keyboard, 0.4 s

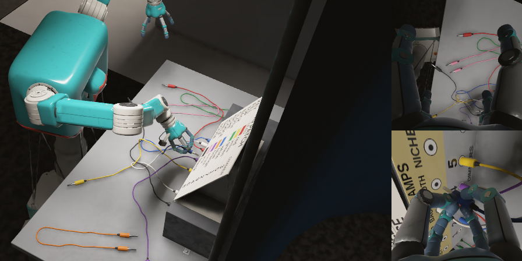R 153 1387 1138, 64 71 -30, -15 49 86, 10, tips 0 -8 118, 17 0 122, 0 16 122, -4 0 116. L -7 1216 1646, 16 99 -3, 81 -11 58, 126, tips 0 73 123, 73 0 123, 0 -73 123, -72 0 123. Base. Camera 1513, 10 74 66, 99 -13 0

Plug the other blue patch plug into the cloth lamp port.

R> d11 s6 k1 q1 l2 x10
